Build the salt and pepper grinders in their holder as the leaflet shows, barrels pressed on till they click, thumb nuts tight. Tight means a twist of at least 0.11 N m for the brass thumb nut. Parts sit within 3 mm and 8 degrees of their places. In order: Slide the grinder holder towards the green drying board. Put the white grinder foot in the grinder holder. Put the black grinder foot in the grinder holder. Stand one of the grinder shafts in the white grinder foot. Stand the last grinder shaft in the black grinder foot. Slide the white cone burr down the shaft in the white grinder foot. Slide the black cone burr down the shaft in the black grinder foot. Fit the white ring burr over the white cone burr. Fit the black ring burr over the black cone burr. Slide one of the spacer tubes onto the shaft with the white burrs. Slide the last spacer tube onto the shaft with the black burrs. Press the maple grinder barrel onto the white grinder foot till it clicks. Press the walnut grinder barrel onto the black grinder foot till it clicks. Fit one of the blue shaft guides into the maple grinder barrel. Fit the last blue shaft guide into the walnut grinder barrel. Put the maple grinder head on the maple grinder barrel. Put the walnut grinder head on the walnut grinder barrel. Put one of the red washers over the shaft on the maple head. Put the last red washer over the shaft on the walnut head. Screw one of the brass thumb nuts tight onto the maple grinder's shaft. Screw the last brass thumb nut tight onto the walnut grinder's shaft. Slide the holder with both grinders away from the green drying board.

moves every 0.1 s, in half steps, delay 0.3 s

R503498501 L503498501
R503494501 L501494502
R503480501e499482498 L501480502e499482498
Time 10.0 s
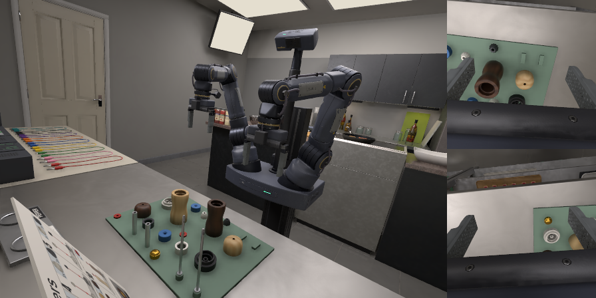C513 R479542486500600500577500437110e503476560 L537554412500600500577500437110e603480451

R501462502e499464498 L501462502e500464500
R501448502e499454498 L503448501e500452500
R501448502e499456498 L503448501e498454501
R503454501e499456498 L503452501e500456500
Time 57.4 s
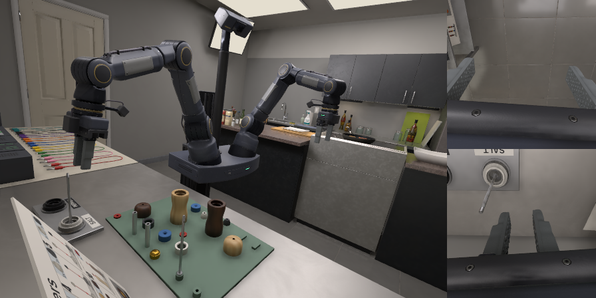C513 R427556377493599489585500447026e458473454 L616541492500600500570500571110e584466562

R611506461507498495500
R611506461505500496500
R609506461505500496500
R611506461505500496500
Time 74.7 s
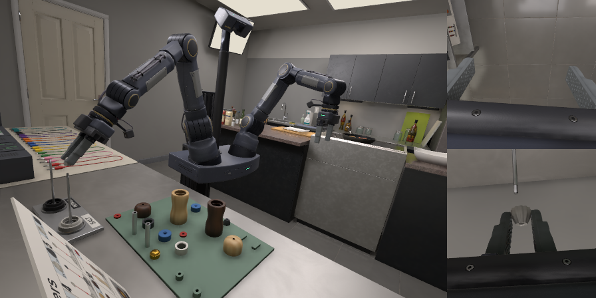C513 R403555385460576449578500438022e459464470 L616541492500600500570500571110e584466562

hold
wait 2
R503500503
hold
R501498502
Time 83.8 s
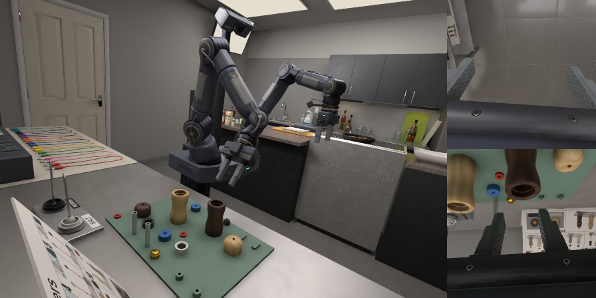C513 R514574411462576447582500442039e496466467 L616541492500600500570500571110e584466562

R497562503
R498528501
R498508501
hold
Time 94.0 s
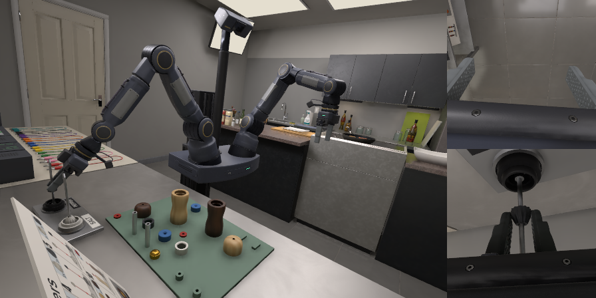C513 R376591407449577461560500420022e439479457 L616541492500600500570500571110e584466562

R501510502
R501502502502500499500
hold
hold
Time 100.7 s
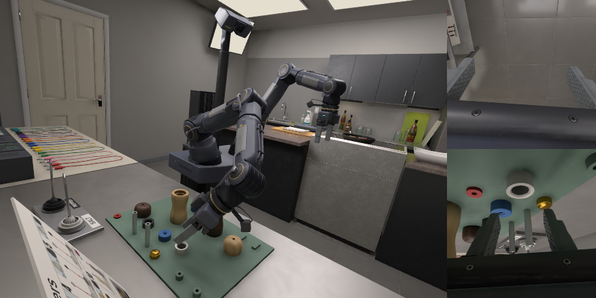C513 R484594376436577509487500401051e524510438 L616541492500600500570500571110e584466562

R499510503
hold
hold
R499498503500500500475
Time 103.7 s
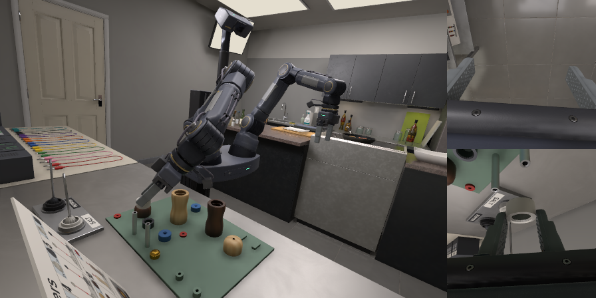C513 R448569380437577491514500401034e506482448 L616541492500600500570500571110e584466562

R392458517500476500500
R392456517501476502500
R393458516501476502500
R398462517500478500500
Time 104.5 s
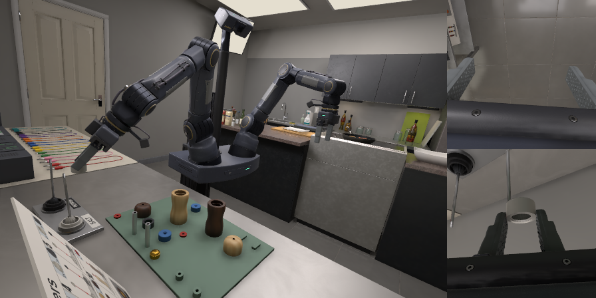C513 R407554385442577473543500410034e475468459 L616541492500600500570500571110e584466562

R499572504
R501582504498500501500
R501592504
R499588503
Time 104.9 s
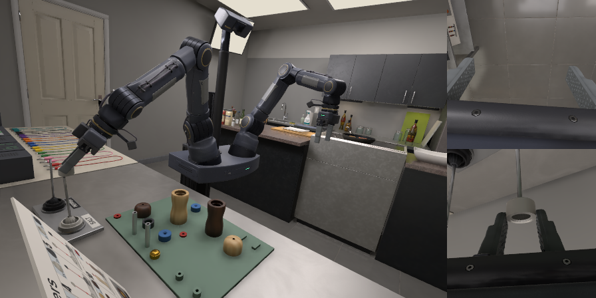C513 R403563386443577471547501412034e475472452 L616541492500600500570500571110e584466562

R499574504
R499554504
R501526504
R501508504
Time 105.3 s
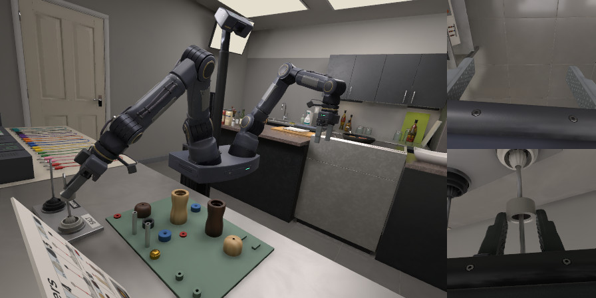C513 R403582386443576470546500411034e479483440 L616541492500600500570500571110e584466562

hold
hold
R503512501
R504528501
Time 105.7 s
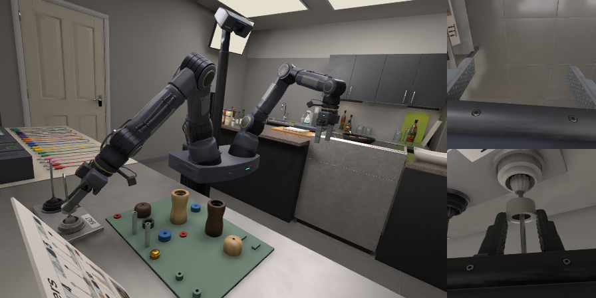C513 R403587386443576470547500411034e479485437 L616541492500600500570500571110e584466562

R503534501
R501528502
R501520502
R501516504
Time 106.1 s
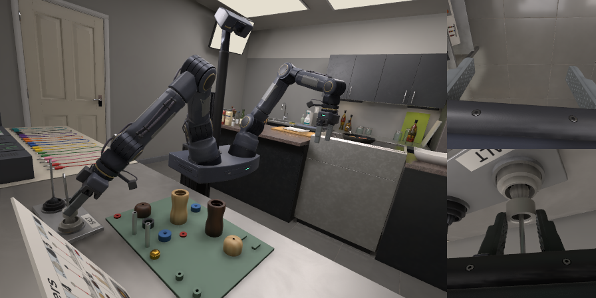C513 R404592386443576470547500412034e480489434 L616541492500600500570500571110e584466562

R501510502
hold
hold
hold
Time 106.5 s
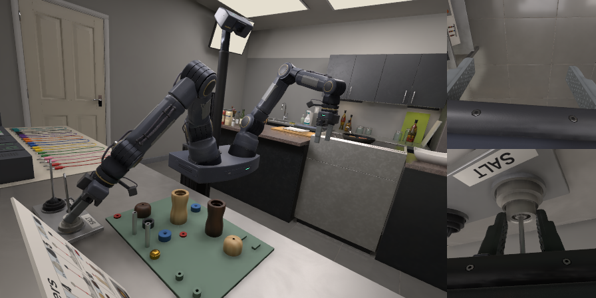C513 R404596386443576470547500411034e481492432 L616541492500600500570500571110e584466562

R501496502500500500514
hold
hold
hold
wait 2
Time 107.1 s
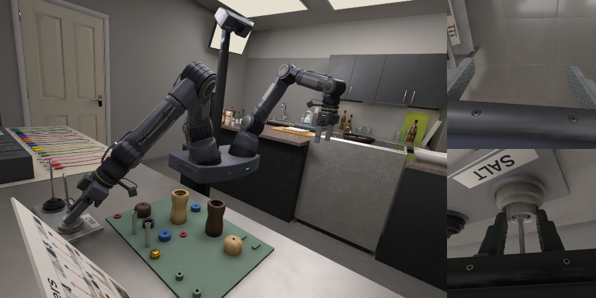C513 R404596386443576470547500411048e481492432 L616541492500600500570500571110e584466562

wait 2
R499480503
R499460503
R499438504
R499428504
R501420502
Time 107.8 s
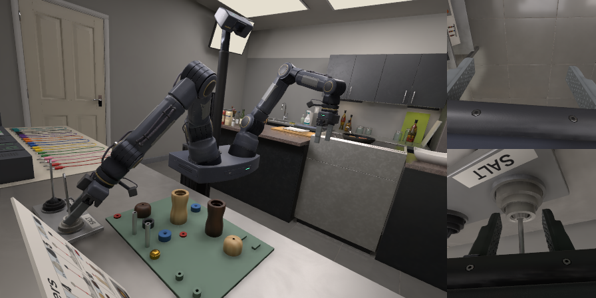C513 R404593386443576470547500411048e480489434 L616541492500600500570500571110e584466562

R501420502
R499420503e481450553
R499420503e479454554
R499420503e483460553
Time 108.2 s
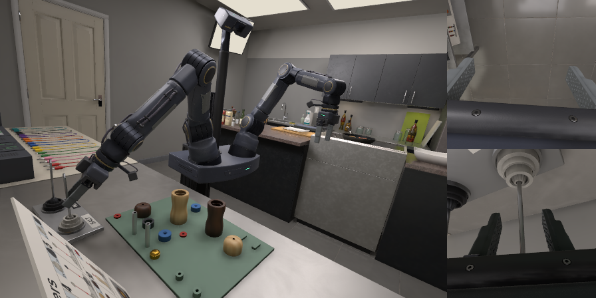C513 R404577386443577470547500412048e479479444 L616541492500600500570500571110e584466562

R503426501500498500503e486468551
R507444502500492500500e482472546
R514466504500482500500e481476543
R524490507500472500500
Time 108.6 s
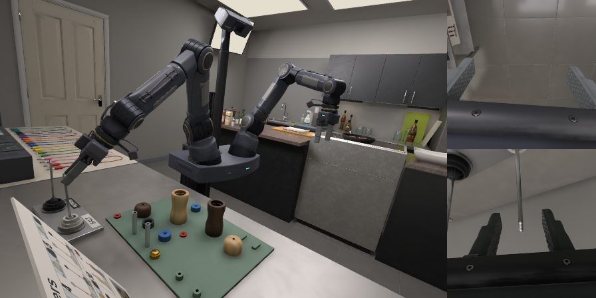C513 R404563386443577470547500412048e474470455 L616541492500600500570500571110e584466562

R530504506500466500500
R534512507500462500500
R536514506500460500500
R536514506500460500500
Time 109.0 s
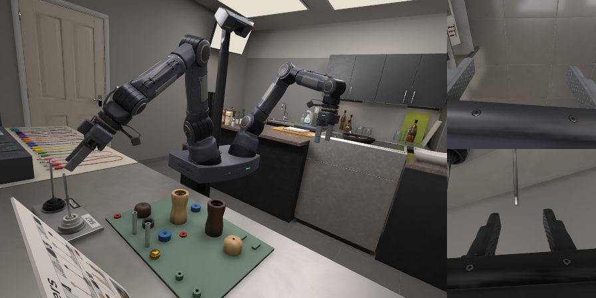C513 R408557386448577462559500419051e470466464 L616541492500600500570500571110e584466562

R535512509499462498500
R535512509499462498500
R535512509499462498500
R531510508500468500500
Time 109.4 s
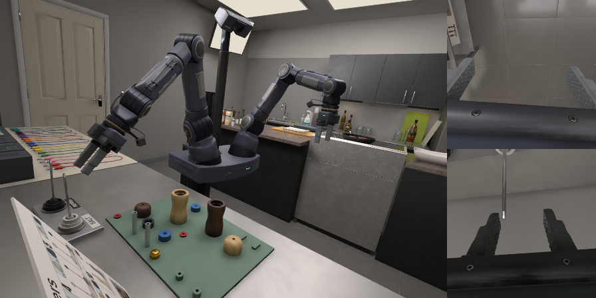C513 R415560387460577449579501439051e463463471 L616541492500600500570500571110e584466562

R524506507500476500500
R521504505500478500500
R519504506500478500500
R520506508500478500500
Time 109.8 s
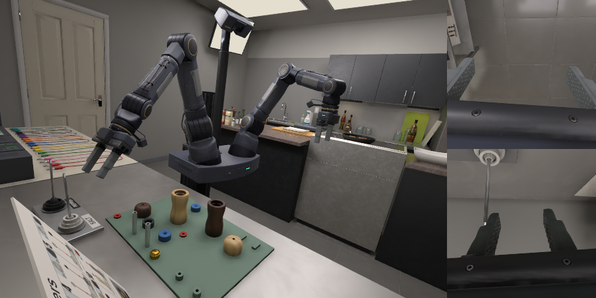C513 R422563389475577441592500461051e457463475 L616541492500600500570500571110e584466562

R520506508499478498500
R519506506499478498500
R521506505498474501500
R528510507500468500500
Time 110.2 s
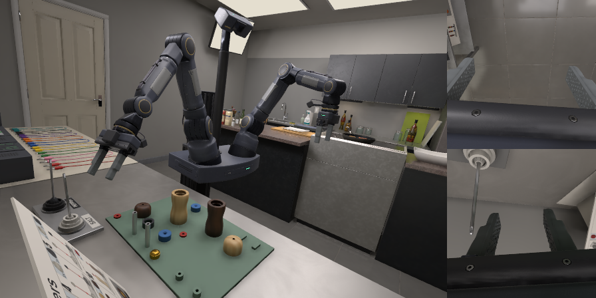C513 R426565390484577439597500475051e455463477 L616541492500600500570500571110e584466562

R531510508500464500500
R531510508500462500500
R531512510497460499500
R529514511497460499500
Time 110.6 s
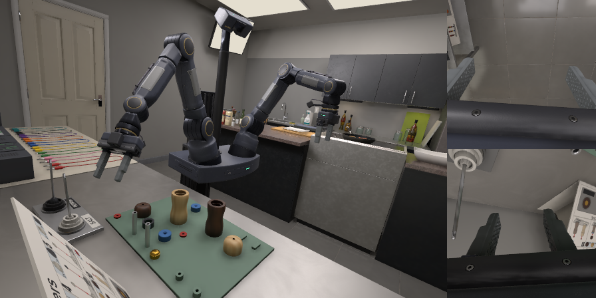C513 R430566390495577437600500492051e454463476 L616541492500600500570500571110e584466562

R527514512500460500500
R527514512500460500500
R533524514500466500500
R548542517500478500500
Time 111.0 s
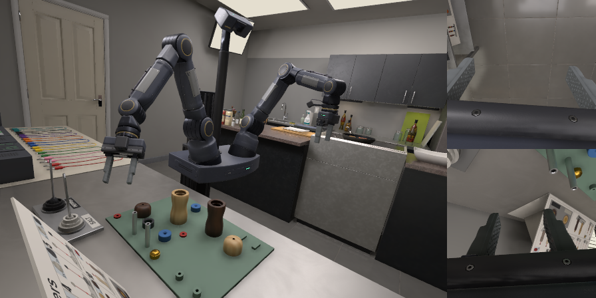C513 R437569392513576437598500520051e453465473 L616541492500600500570500571110e584466562

R562562520500488500500
R565576522
R552574520500498500500e470530462
R538560516
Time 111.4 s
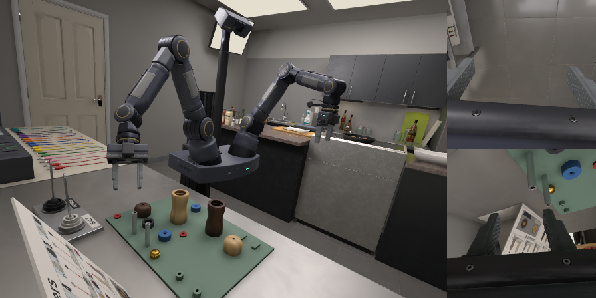C513 R445576395526577441592500540051e450468468 L616541492500600500570500571110e584466562

R521536512
hold
R501502504
hold
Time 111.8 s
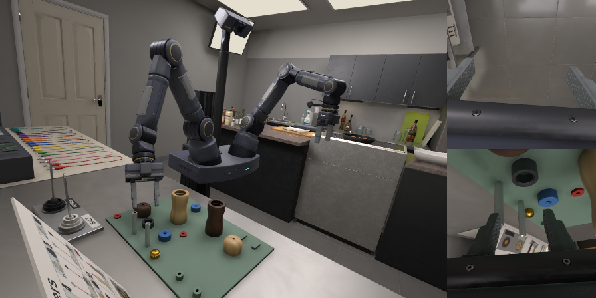C513 R455590398527577442591500541051e445473462 L616541492500600500570500571110e584466562

hold
R500510500
R500522500
R501536502
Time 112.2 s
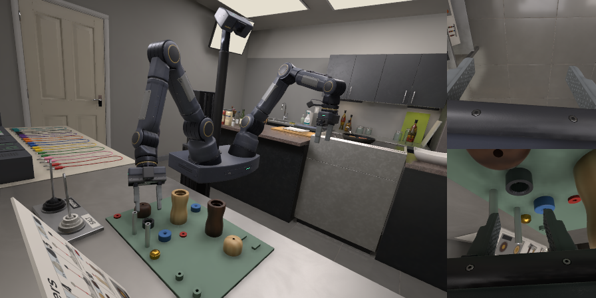C513 R456591398527577442591500541051e445474461 L616541492500600500570500571110e584466562

R499542503
R499538503
R501524502
R499510503
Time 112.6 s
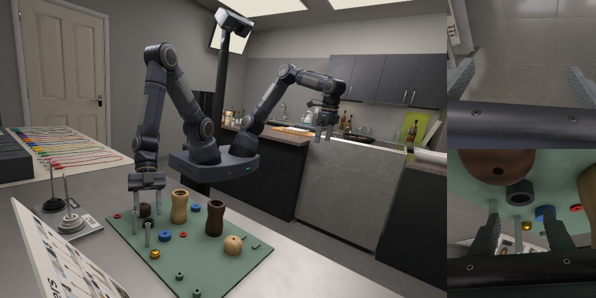C513 R456599398527577442591500541051e442479456 L616541492500600500570500571110e584466562

R499502503
hold
R501498502500502500476
hold
